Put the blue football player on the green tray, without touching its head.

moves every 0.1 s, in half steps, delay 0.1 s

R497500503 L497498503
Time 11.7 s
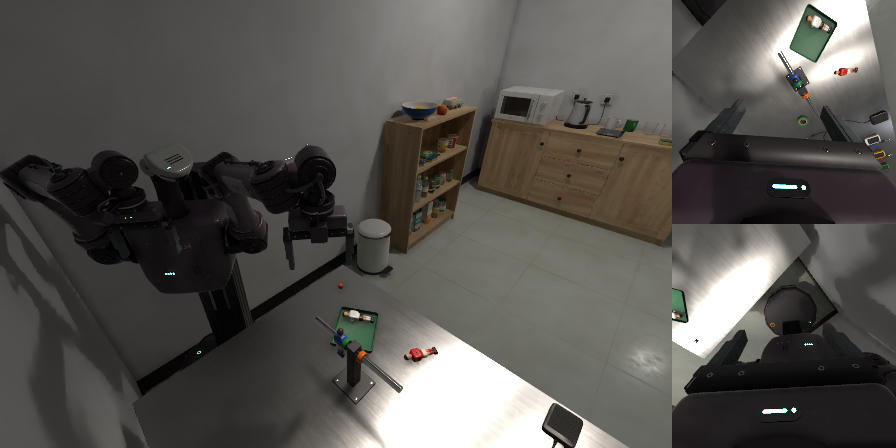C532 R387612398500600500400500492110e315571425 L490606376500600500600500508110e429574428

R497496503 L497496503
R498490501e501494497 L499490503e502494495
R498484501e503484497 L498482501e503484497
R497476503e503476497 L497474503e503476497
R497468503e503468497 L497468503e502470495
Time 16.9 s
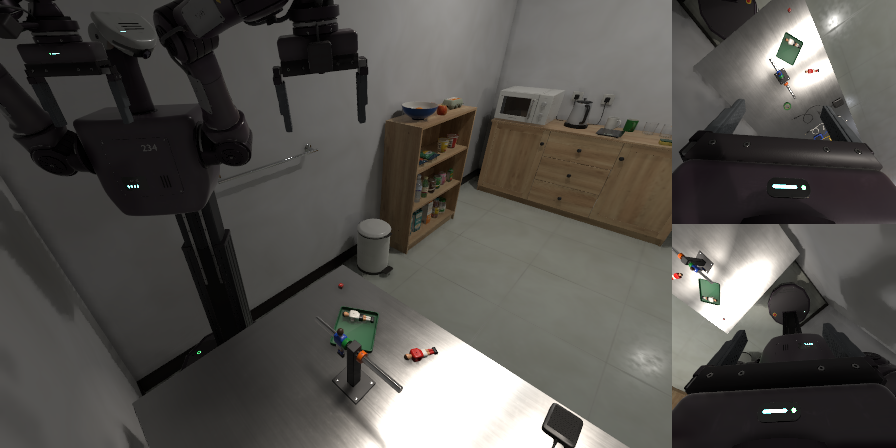C532 R387534398500600500400500492110e315493425 L498534379508599511599491510110e430499423

L547532534524496483500e505524460
L551530541527496482500e505528460
L554526548529496481500e506532457
L554522555533498479500e505536456
L552516562539498477500e504540454
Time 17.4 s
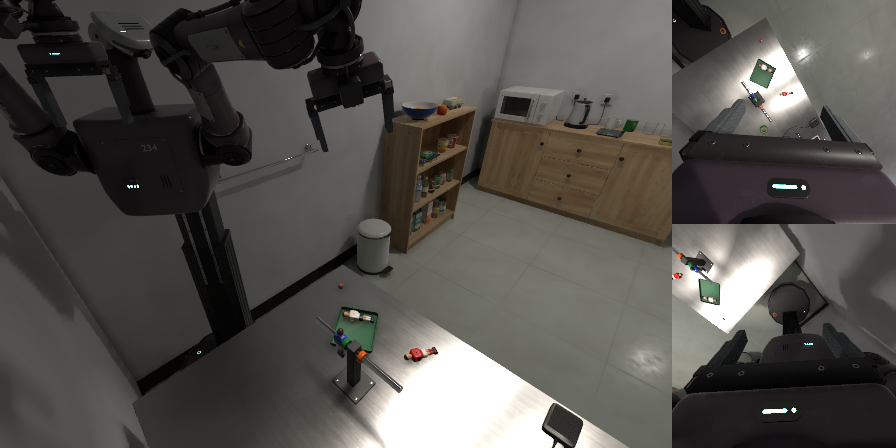C532 R387534398500600500400500492110e315494425 L513543390523591535596472509110e431506413

L553508568543498478500e505544449
L550496573547498477500e507548449
L544484575551496477500e505556449
L537472574556496478500e504562447
L530456570562496477500e505570449
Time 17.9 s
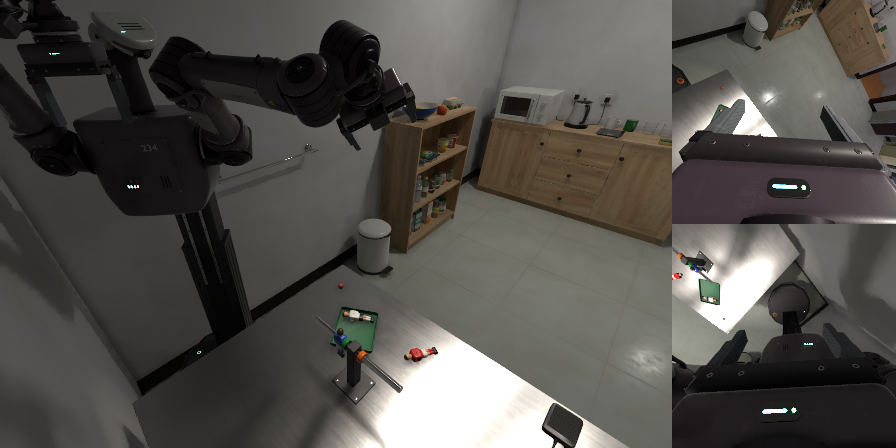C532 R387534398500600500400500492110e315493425 L527543409538560570588452494110e432518401

L521440565566496478500e504574452
L508426552569494479500e505580456
L495414538572492480500e505584460
L482404521576490481500e504590464
L469402503579488484500e505590468
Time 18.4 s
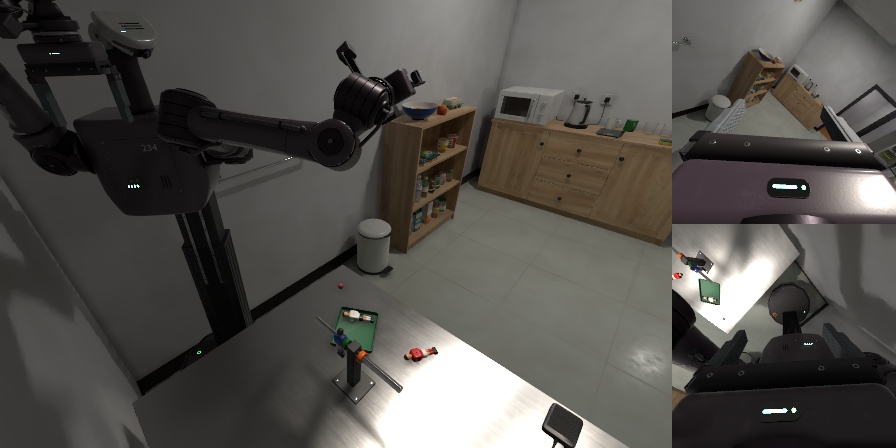C532 R387534398500600500400500492110e315493426 L531526422540505592579448468110e433534392

L466418489583480493500e513598476
L476450485589470510500e522602479
L488478485593458521500e530604489
L497490480592450526500
L498496471592442524500
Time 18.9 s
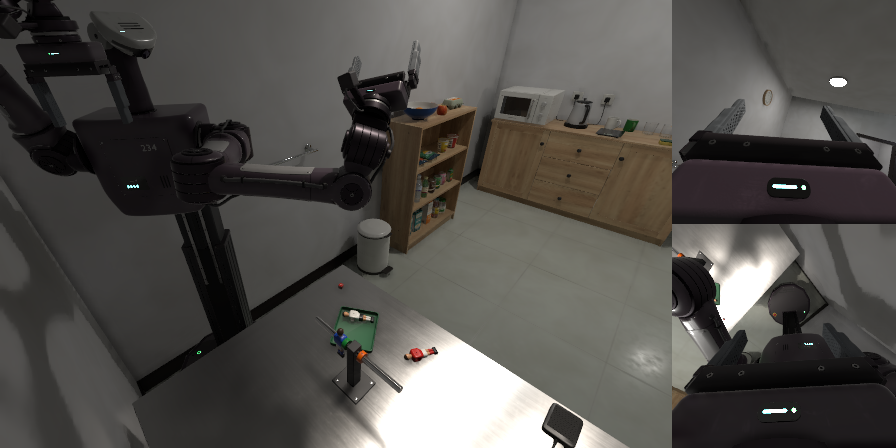C532 R386534398500600500400500492110e315493426 L526509419523434572589485457110e436559386

L494502460593438521500e529608515
L493510451591434516500e528600524
L493520445591432510500e529604534
L496532442591430505500e528604543
L500544442591428499500e527596550
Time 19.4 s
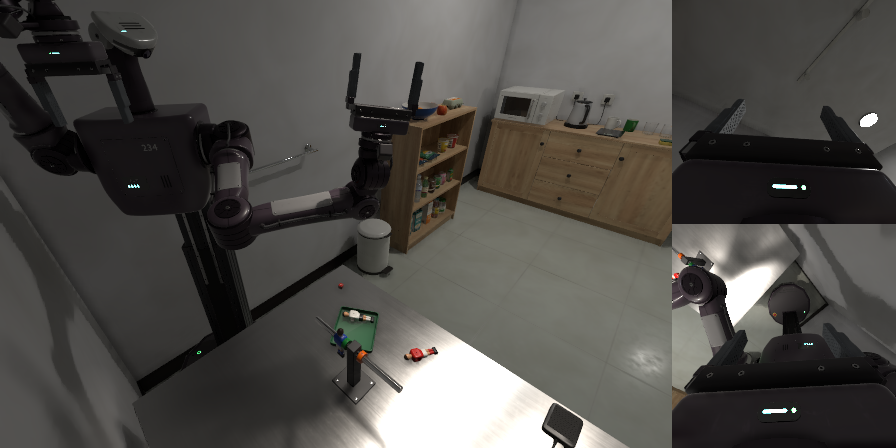C532 R387534398500600500400500492110e315493426 L525511406514401505597514521110e443588391

L502556446590428491500
L503566454590430484500
L505572462588432479500
L505576473588434474500
L505580485588436468500
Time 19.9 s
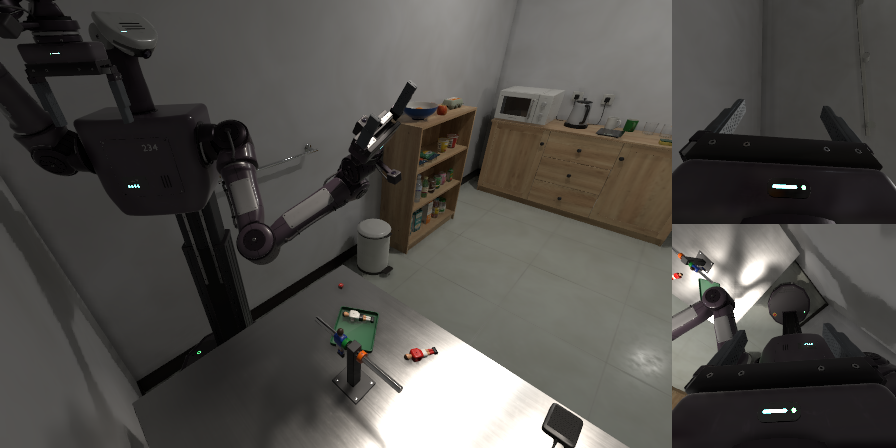C532 R387534398500600500400500492110e315493425 L527530391528431433553453571110e452617412

L507582502588440461500
L510584516588444455500
L512582528585450452500
L509578524579462459500e515534588
L501576508567480473500e515526593
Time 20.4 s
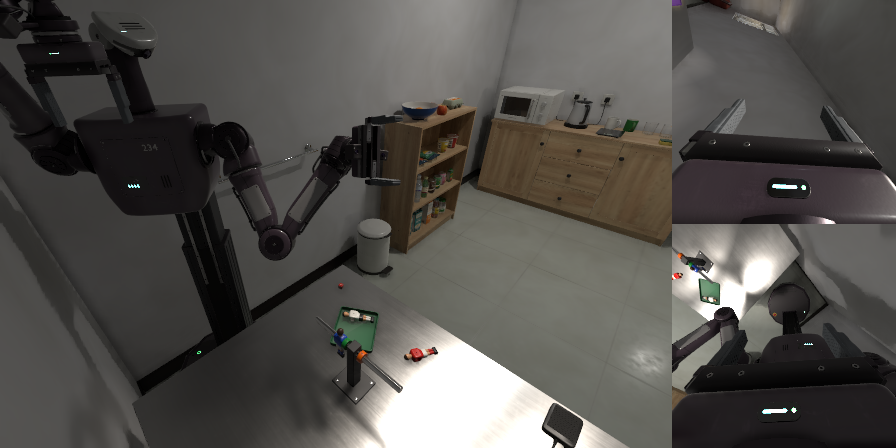C532 R387534398500600500400500492110e315493425 L530552393551476417497404526110e456627431

L495580491553494489500e511520590
L493584486544500499500e507514585
L491588488540502500500e509508582
L490586497540504500500e509502582
L489584504540504500500e510494579
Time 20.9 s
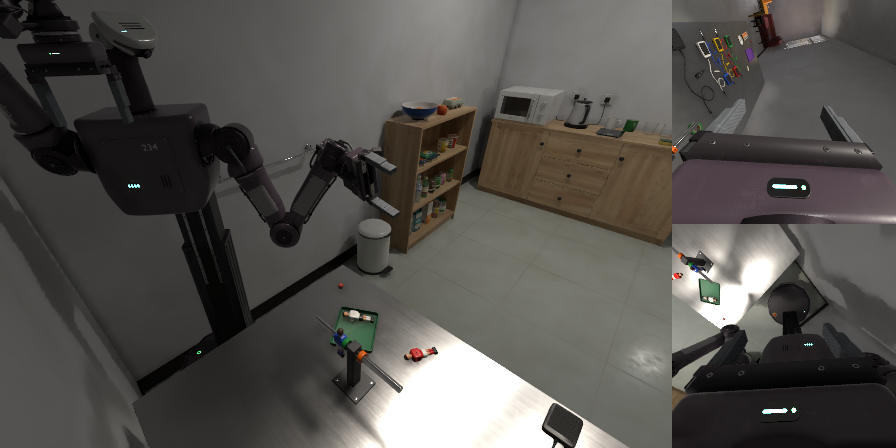C532 R387534398500600500400500492110e315494425 L530575391556512418483405474110e459633456

L491582510539502501500e508490576
L490580514536502500500e509488571
L490576519536502500500e511484566
L490572521538500499500e514480561
L492566524537500497500e512476555
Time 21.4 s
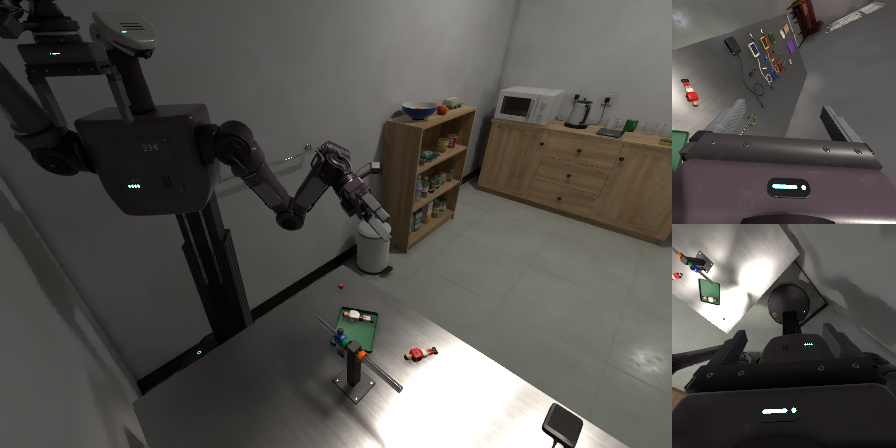C532 R387534398500600500400500492110e315494425 L528598393555541427482421442110e461630476

L491562527535500496500e510476552
L492556531532498495500e511476549
L492550531531498493500e512474545
L492544531530500493500e511474536
L491540529526500495500e512474532
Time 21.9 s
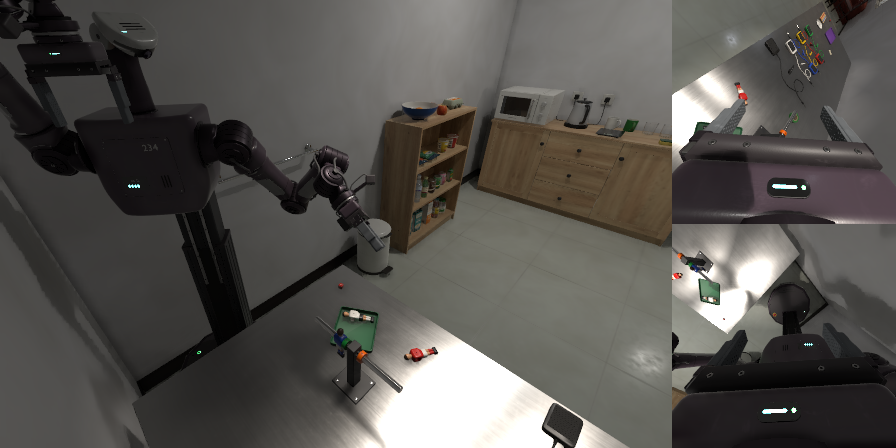C532 R387534398500600500400500492110e315494425 L526616401558560444479445419110e464623491

L493536528524500496500e510476528
L495530527522500496500e509478524
L494526525518500496500e506478521
L493522522516500496500e507484519
L492518520514500497500e509486512
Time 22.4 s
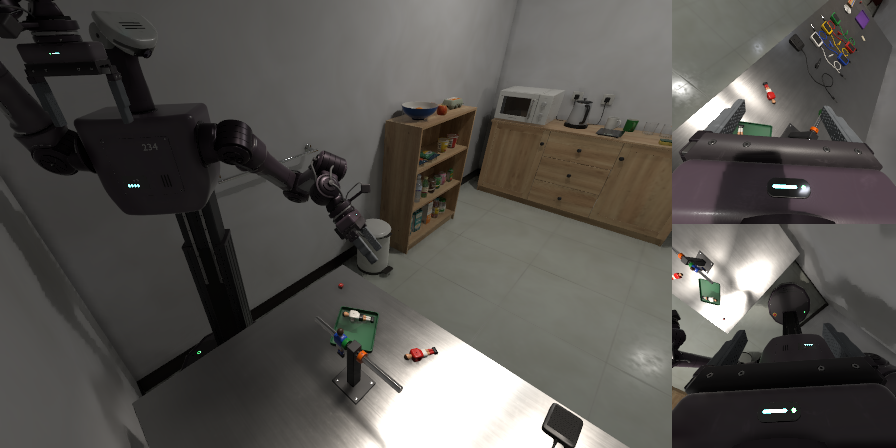C532 R387534398500600500400500492110e315493425 L525626408561568458477465409110e465617499

L495514517510500498500e508488510
L496510512508500499500e507492508
L497504510506500498500e504492505
L496502508
hold
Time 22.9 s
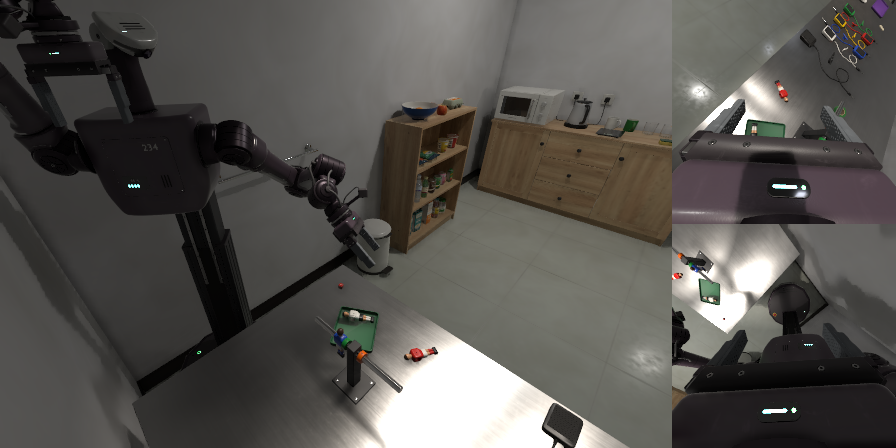C532 R387534398500600500400500492110e315494425 L524630411562570465476474406110e467614502

hold
hold
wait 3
L497494503
hold
L496496501
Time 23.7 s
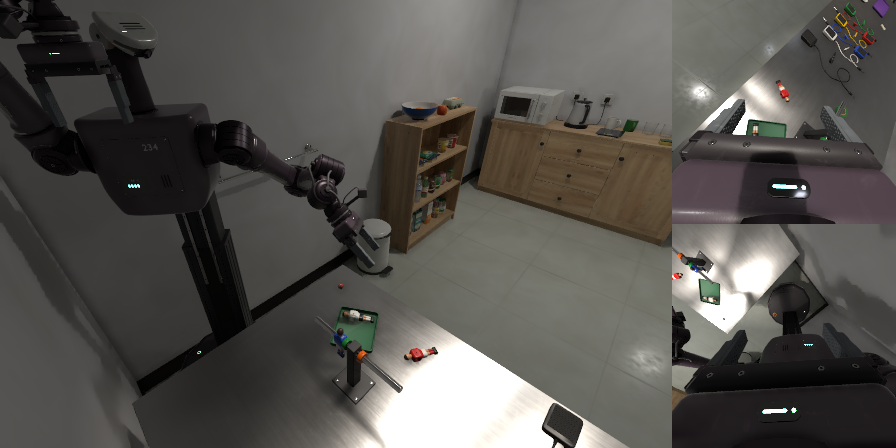C532 R387534398500600500400500492110e315494425 L524630412562570465476475406110e466614502

hold
hold
L483514489504510499460e499488515
L468532471509520495460e491486527
L455542459510528492460e486482531
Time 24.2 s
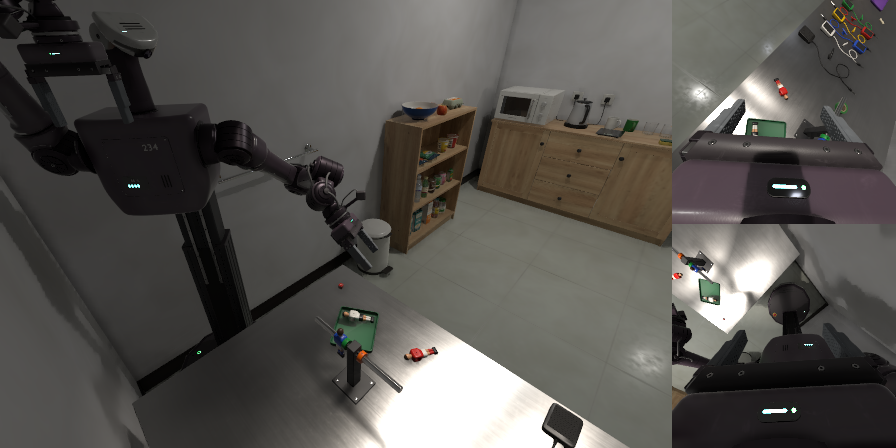C532 R387534398500600500400500492110e315494425 L522632409561570463471477407110e466613503

L449548453512532491500e500472530
L446548452511534490460
L445548450511534490469e528462513
L445546450512536491500e532474495
L445544450512534491500e532488482
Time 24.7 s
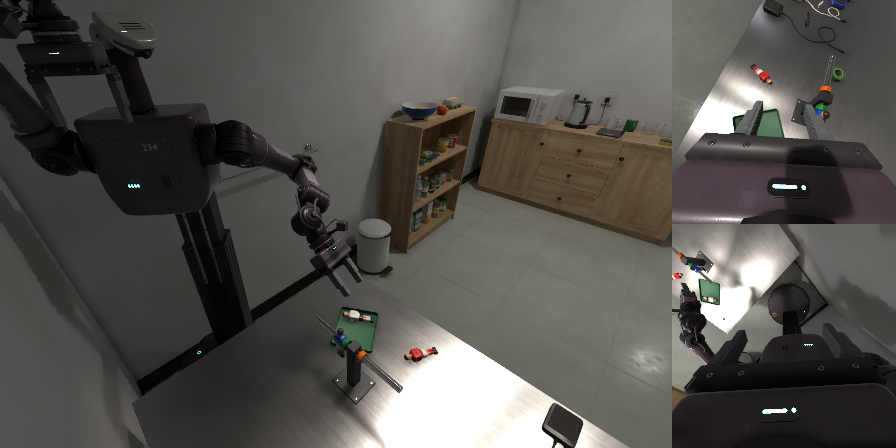C532 R387534398500600500400500492110e315494425 L508646396555570454443491418056e469605509

L444542450510530492500e538492471
L444538452506524494500
L453530460503512497500
L463522469
L479512484
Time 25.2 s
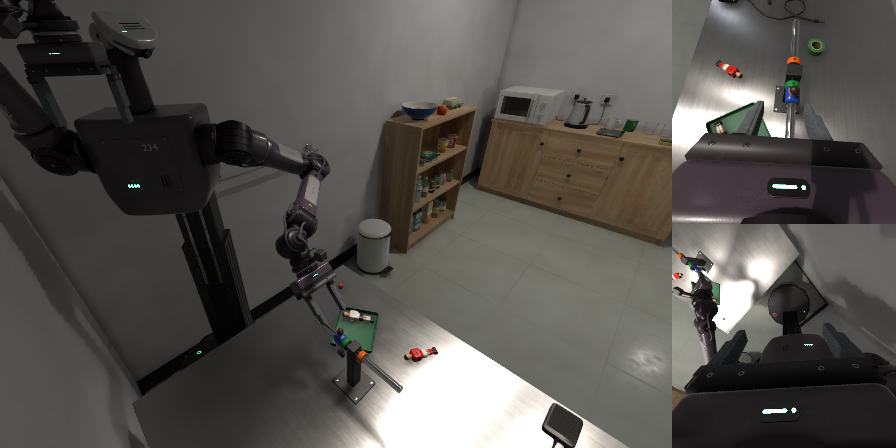C532 R387534398500600500400500492110e315493425 L495657383549571449428500431056e480601500

L492502496
hold
hold
L505512492500502500500
L515526477
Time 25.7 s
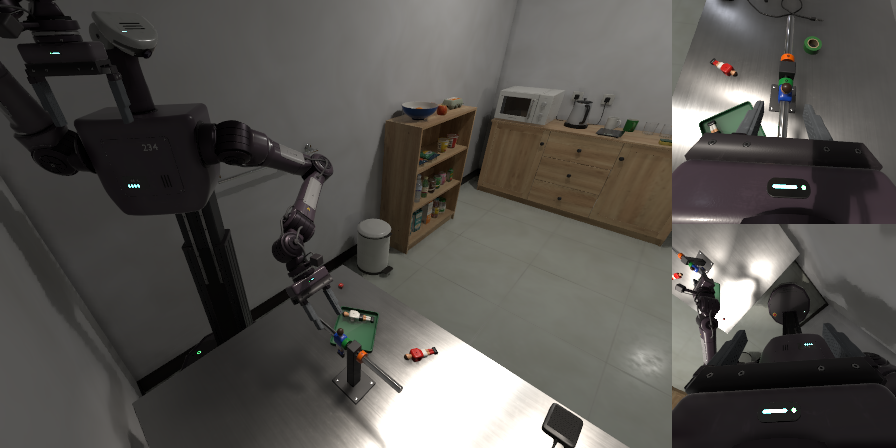C532 R387534398500600500400500492110e315493425 L494658381548571449427500431056e483601497

L521532471497502499500
L522532473
L517526481
L509514490
L501506497
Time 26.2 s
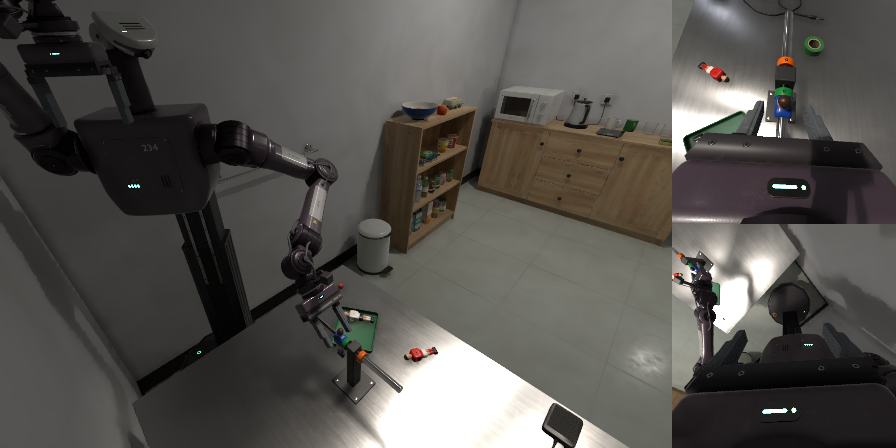C532 R387534398500600500400500492110e315493425 L500667374548570448427500432056e487602489

hold
hold
hold
L499498503500500500460
L499498503500500500460
